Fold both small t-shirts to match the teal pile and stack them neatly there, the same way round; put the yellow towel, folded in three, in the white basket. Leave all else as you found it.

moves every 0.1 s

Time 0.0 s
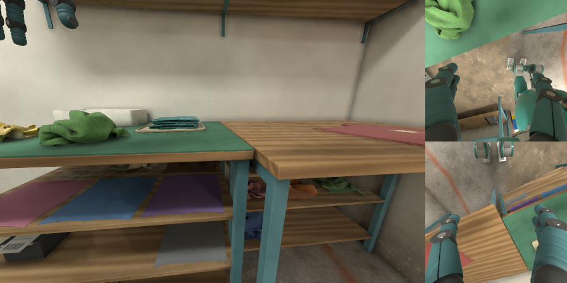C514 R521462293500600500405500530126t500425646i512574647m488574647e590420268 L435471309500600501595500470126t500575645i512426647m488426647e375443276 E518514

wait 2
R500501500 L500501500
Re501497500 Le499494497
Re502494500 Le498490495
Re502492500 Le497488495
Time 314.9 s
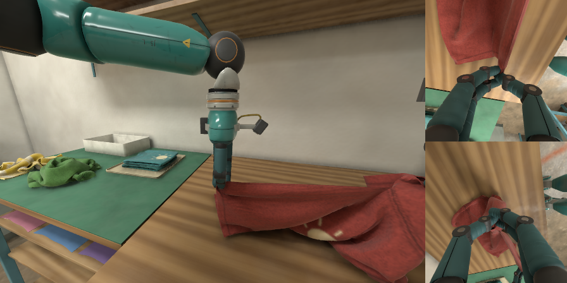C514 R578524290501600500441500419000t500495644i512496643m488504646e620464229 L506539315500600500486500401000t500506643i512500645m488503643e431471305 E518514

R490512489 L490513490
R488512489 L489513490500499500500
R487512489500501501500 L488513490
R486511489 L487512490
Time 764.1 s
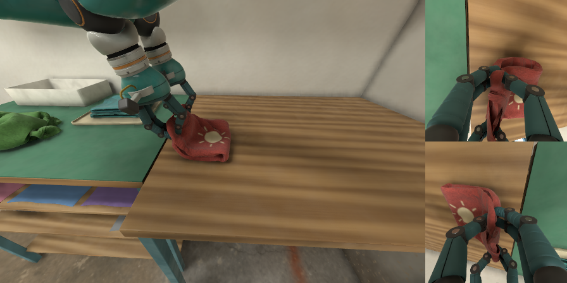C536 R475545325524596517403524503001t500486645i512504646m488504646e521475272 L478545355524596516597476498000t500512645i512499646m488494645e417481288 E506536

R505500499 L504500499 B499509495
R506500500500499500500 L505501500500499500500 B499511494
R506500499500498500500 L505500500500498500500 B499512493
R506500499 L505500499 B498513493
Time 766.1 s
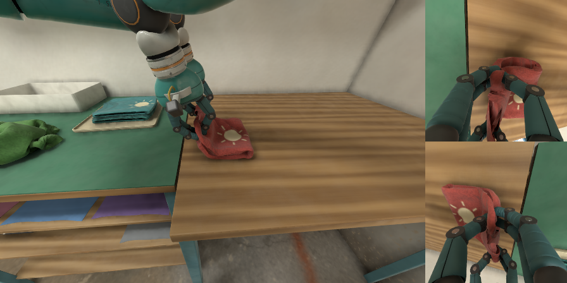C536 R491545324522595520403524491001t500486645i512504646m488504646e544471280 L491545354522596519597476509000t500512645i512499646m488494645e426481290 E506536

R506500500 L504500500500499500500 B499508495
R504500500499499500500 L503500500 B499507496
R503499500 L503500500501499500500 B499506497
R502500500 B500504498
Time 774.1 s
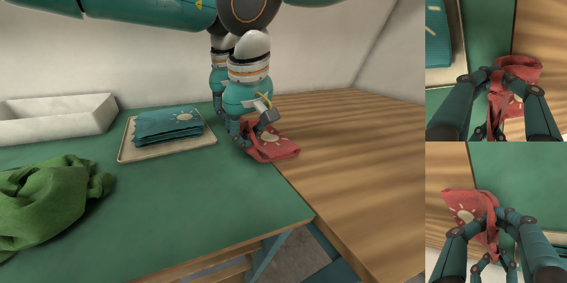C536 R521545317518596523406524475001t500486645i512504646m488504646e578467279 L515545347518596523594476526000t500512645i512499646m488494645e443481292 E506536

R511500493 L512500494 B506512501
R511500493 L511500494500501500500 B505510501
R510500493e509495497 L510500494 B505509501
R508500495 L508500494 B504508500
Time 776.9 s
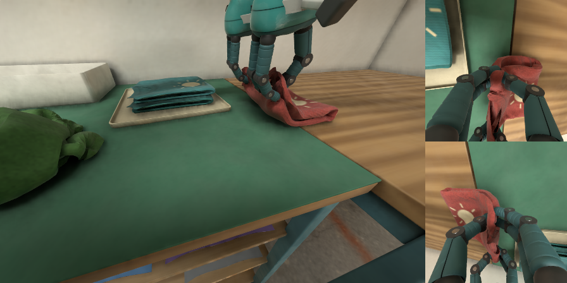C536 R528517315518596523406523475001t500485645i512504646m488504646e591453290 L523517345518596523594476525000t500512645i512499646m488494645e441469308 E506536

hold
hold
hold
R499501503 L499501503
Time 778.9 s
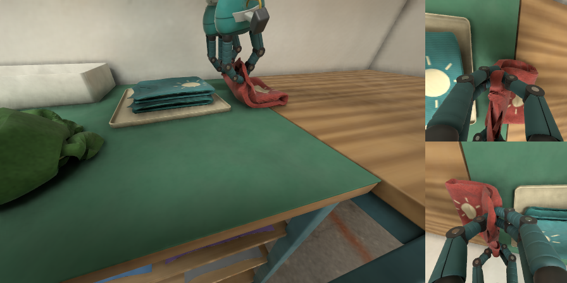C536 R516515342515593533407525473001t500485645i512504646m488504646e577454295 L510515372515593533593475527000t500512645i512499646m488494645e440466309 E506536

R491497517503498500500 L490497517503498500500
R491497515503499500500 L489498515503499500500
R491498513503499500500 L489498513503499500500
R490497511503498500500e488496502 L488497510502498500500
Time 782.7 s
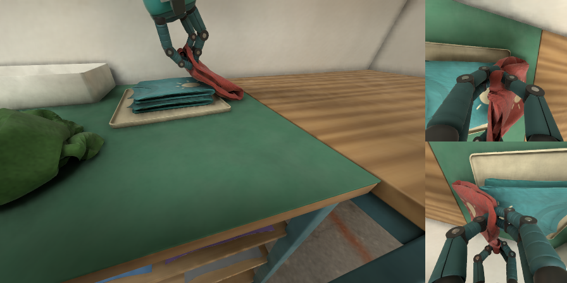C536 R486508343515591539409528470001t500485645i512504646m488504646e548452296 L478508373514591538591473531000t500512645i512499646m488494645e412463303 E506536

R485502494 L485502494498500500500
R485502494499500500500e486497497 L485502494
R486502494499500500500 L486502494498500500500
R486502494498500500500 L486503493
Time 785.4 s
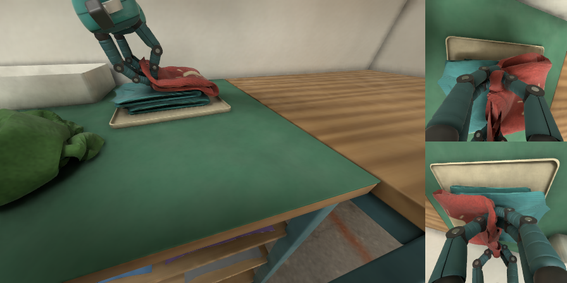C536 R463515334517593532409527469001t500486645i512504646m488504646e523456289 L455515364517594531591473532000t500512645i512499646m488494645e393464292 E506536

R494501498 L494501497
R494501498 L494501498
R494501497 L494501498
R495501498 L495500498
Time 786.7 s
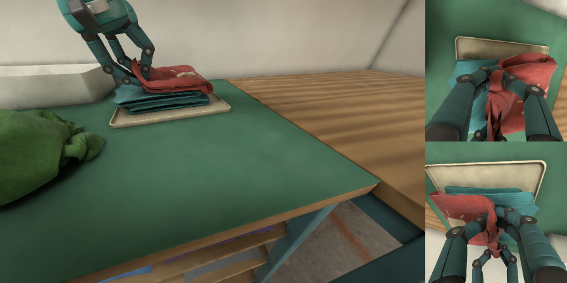C536 R460515332517593532409527469001t500486645i512504646m488504646e520457287 L451515362517594531591473532000t500512645i512499646m488494645e390464290 E506536

R499492500 L499492500
R500489500 L500489500
R500487500 L500487500
R500487500 L500487500
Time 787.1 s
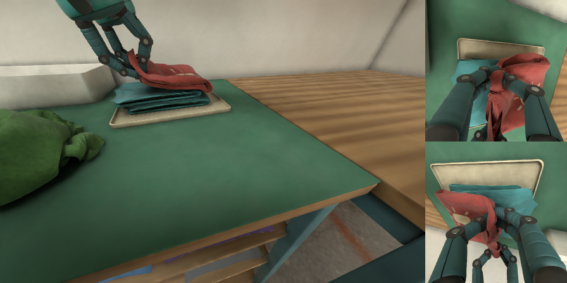C536 R459510332517593532409527468001t500486645i512504646m488504646e519454287 L451511362517594531591473532000t500512645i512499646m488494645e390462290 E506536

R500488500 L499488500
R499487500 L499487500
R499487500 L499487500
R500489499 L500489500
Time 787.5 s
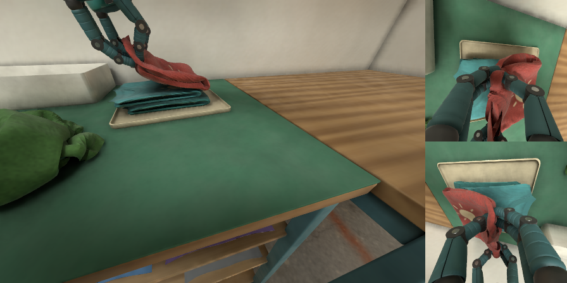C536 R459505332516593532409527468001t500486645i512504646m488504646e519451287 L451505362516594531591473532000t500512645i512499646m488494645e390460290 E506536

R500491500 L500491500
R500493500 L500493500
R500495500 L500494500
R500497500
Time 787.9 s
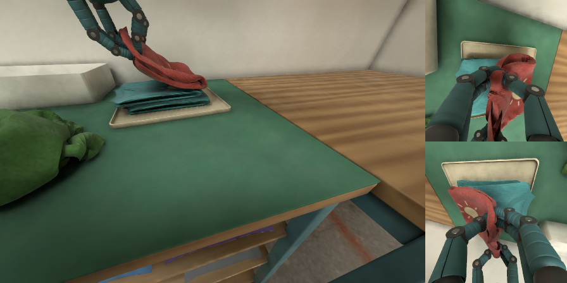C536 R459502332517593532409527468001t500486645i512504646m488504646e519450287 L451502362516594531591473532000t500512645i512499646m488494645e390458290 E506536

L500499500
hold
hold
R498500499 L498500499
R495500498 L496500498
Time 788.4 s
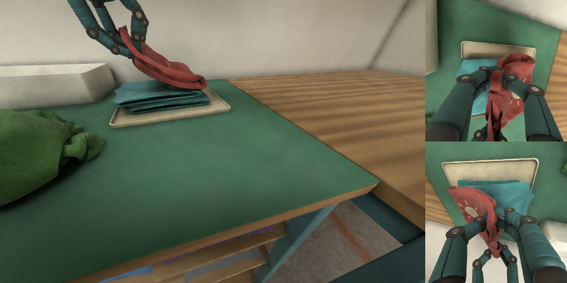C536 R459502332517593532409527468001t500486645i512504646m488504646e519450286 L450502362516594531591473532000t500512645i512499646m488494645e390458290 E506536

R493500497 L493500497
R492501496 L492501496
R492502496 L492502496
R492503496 L492503496
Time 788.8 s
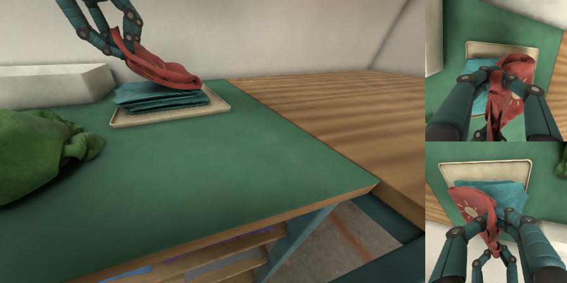C536 R456502331517593532409527468001t500486645i512504646m488504646e515450284 L447502360516594531591473532000t500512645i512499646m488494645e387458288 E506536

R494506497 L494506497
R495509497 L495509497
R497512498499500501500 L496513498499500501500
R497514498e499504500 L497514498
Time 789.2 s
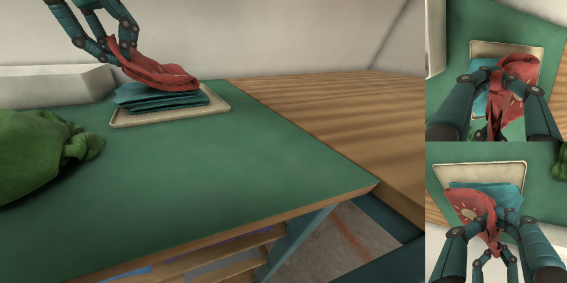C536 R454506330516594531409526468001t500486645i512504646m488504646e513452283 L445506359516594531591474532000t500512645i512499646m488494645e385459286 E506536

R497515499 L498515499
R497513499500500501500 L497513499500500501500
R497513498 L497513499
R497513499 L497513498
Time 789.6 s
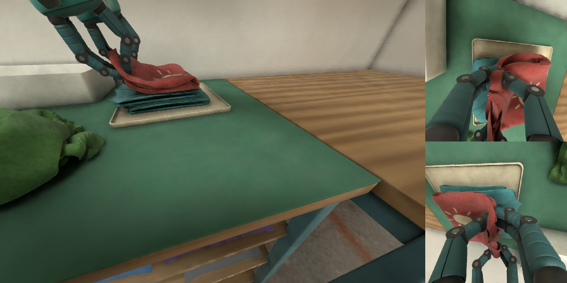C536 R452511329515594531409525468001t500486645i512504646m488504646e513454283 L444511359515594530591475532000t500512645i512499646m488494645e385461286 E506536

R497513499 L498513498
R498512499500500501500 L498512499500500501500
R498511499 L498511499
R499509499 L499509499
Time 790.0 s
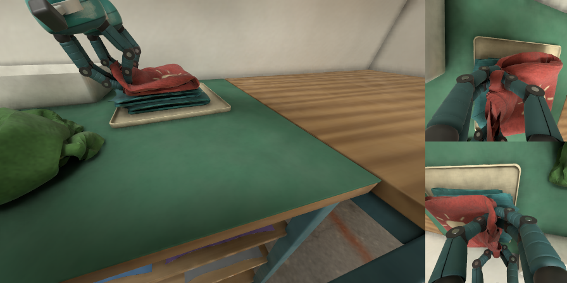C536 R451516329514594531408524468001t500486645i512504646m488504646e512458283 L443517358514594530592476532000t500512645i512499646m488494645e384463285 E506536

R499508499 L499507499
R500506500 L499506500
hold
hold
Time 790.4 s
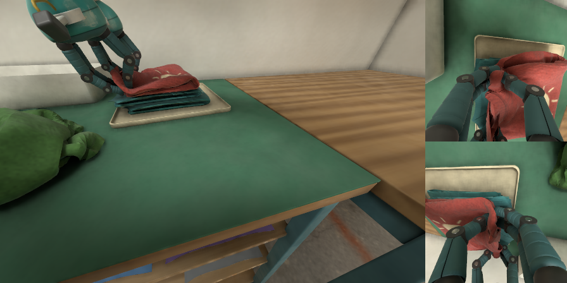C536 R451519328514594531408524468001t500486645i512504646m488504646e512459283 L443518358514594530592476532000t500512645i512499646m488494645e384464285 E506536

L500502500499499501500
hold
L500502501
L499502501500500500500
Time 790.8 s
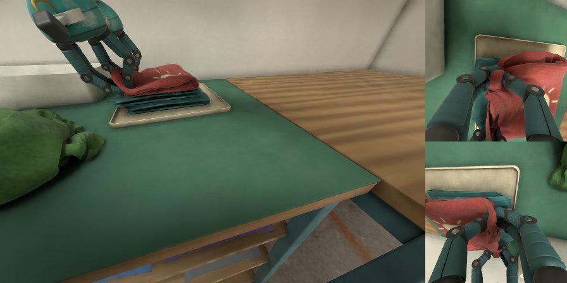C536 R451519328514594531408524468001t500486645i512504646m488504646e512459283 L443518358513594530592477533000t500512645i512499646m488494645e384464285 E506536

hold
R500502501t500525487i500481490m500480489 Lt500476487i500518490m500517491
R499502500t500514493i500494495m500493495 L499502500t500488493i500504496m500505496
R498502500t500492499i500517500m500517500 L497502500t500510500i500481501m500484501
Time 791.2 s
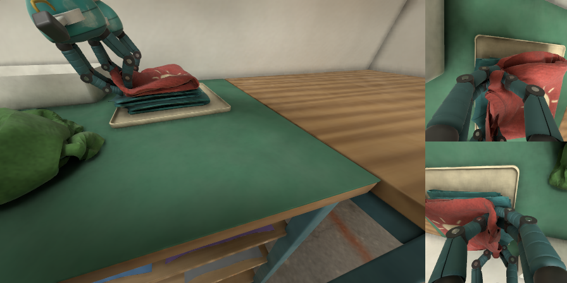C536 R451519328514594531408524468001t500486645i512504646m488504646e512459283 L442518358514594530592476533000t500512645i512498646m488494645e384464285 E506536

R497501500t500479501i500524501m500524501 L496502499t500524501i500472501m500473501
R497501500t500475502i500531501m500532501 L496502499t500527501i500473501m500470501
R497500499t500476501i500525501 L497501499t500525500i500477500m500477500
R496501499t500489500i500525500m500512500 L497501499t500517499i500487500m500482500
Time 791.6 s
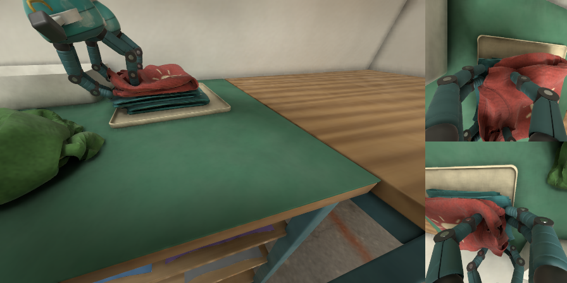C536 R450519328514594531408524468049t500464646i512527646m488533647e510459282 L441519357514594530592476533050t500537645i512470647m488470646e383463284 E506536

R496502499t500498500i500521500 L497501500t500504500i500493500m500486500
R496501499t500503500i500515499 L496501500t500497501i500498500m500489501
R497500499i500499500 L496502499t500494501i500505500m500501501
R497500499t500502500i500492501 L496502498t500488499i500510499m500510500
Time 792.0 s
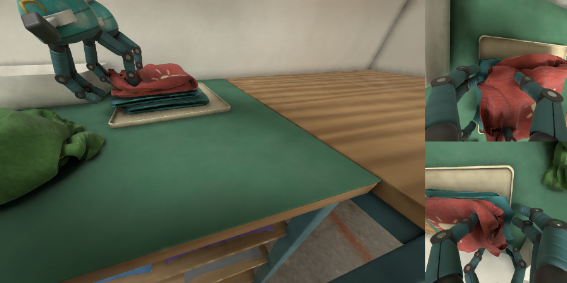C536 R448519327514594531408524468062t500462645i512546646m488536647e508459280 L440519357513594530592477533059t500540645i512465647m488462645e382463283 E506536

R497500499i500490501 L496502499t500482497i500516497m500517499
R497500499 L497502499t500486498i500512498
R497500499 L497501499i500508499
R497500499 L497500499i500504500m500505500
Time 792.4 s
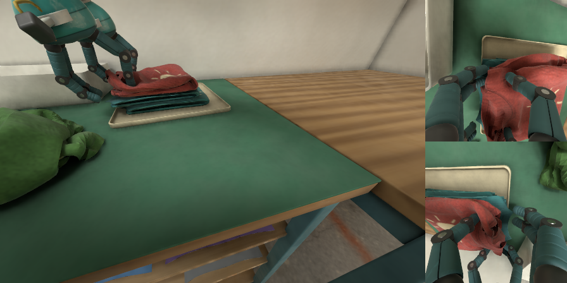C536 R447519327514594531408524468057t500462645i512537647m488536647e507459279 L439519357513594530592477533029t500524643i512479644m488478645e382463282 E506536

R497500499 L497500499t500502501i500501501m500501501
R497500499 L497500499
R497500499 L497500499i500500501
R497500499 L496500499t500501501i500500501
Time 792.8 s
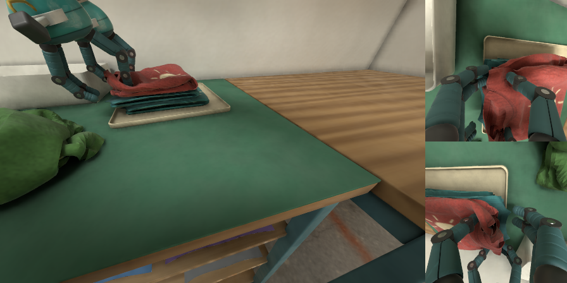C536 R446519326514594531408524468057t500462645i512536647m488536647e505460278 L437519356514594530592477533030t500526644i512480645m488480645e381463281 E506536

R497501499 L496501499t500501501
R497501499 L497501499i500499501m500498501
hold
Lt500507500i500487500m500485501
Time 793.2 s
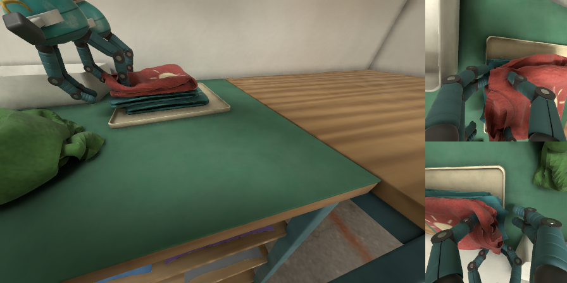C536 R445519326514594531408524468057t500462645i512536647m488536647e504460276 L436519356513594530592477533032t500528645i512479647m488480645e380462281 E506536

Rt500501500 Lt500511500i500485500m500479501
Lt500512500m500477501
Lt500507500m500480501
Lt500501500m500484500
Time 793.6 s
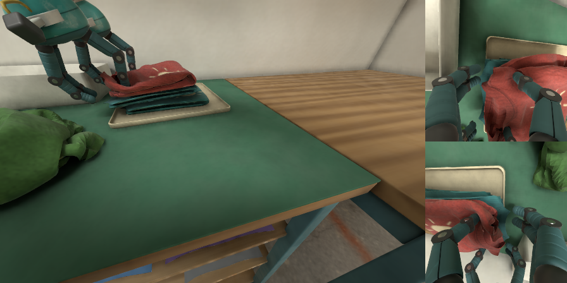C536 R445519326514594531408524468056t500463645i512536647m488536647e504460276 L436519356513594530592477533058t500539645i512465647m488462646e380462281 E506536

Lm500491500
Lt500498500m500505500
Lm500509500
Lt500498500m500509500
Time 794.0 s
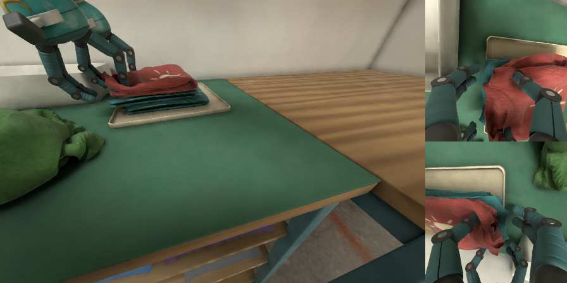C536 R445519326514594531408524468056t500463645i512536647m488536647e504460276 L436519356513594530592477533060t500538645i512465646m488458646e380462281 E506536

hold
Lm500505500
Lt500501500i500497500m500504500
R500497500 L501497500t500511500i500489500m500494500
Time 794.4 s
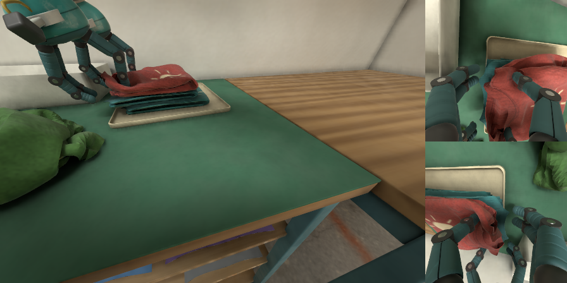C536 R445519326514594531408524468056t500463645i512536647m488536647e504460276 L436519356513594530592477533059t500538645i512463646m488461646e380462281 E506536

R500492500 L501491500t500522500i500481500m500483500
R500486500 L501485501t500527500i500475500m500473500
R500481500 L502480501t500527499i500475500m500472500
R502479500499500501500 L502479500t500517500i500480500e502489502
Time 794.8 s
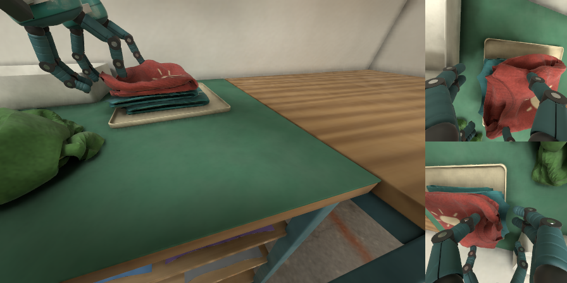C536 R445513326514594531408524468056t500463645i512536647m488536647e504457277 L437512356514594530592476533117t500568646i512436647m488433647e380460281 E506536

R503477501 L501479500499500500500i500487499m500489499
R508478499499501502500 L500481499497498501500t500504501
R513480494498503503500 L498484498496497501500t500503500m500498500
R521482490497504504500e534485523 L498487497495496501500i500499500
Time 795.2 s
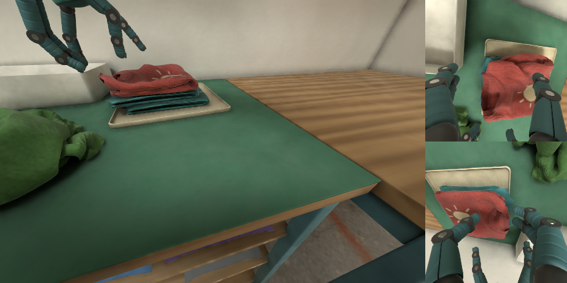C536 R449503325511595528407520470056t500463645i512536647m488536647e511452282 L436505355512596526591479536126t500575646i512427646m488426646e382457282 E506536

R525484487496504504500 L498490495494496502500
R526487486497503503500 L498493494495495502500
R525490487497503503500 L498497494495493501500
R523491489497502503500 L498498494496489500500
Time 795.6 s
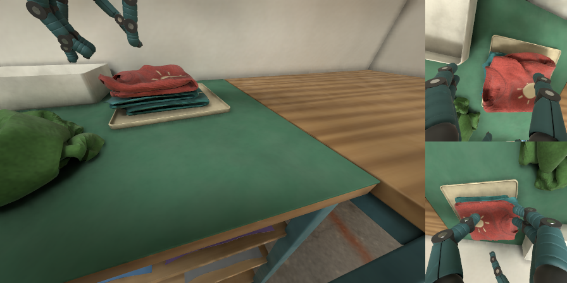C536 R460498319507597524404513474056t500463645i512536647m488536647e527448290 L436502353508598520587483546126t500576646i512426646m488426646e383455284 E506536

R521492491496501503500 L498500494497486500500
R520493491497500502500 L497501493497484501500
R520493491497500502500 L497500492497483500500
R520494492497500502500 L497500492497484500500
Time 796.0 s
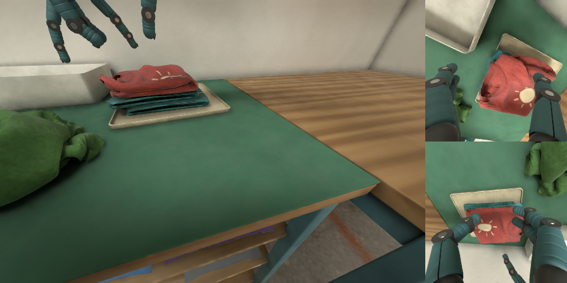C536 R468495315503598520404509473056t500463645i512536647m488536647e539448294 L434503349504598517574486566126t500576646i512426646m488426646e383455284 E506536

R519494493497500502500 L497501492497484500500
R519495492498500502500 L498501492497484500500
R519496492498500502500 L497501492497483500500
R519495493497500502500e522499503 L497501493497484500500
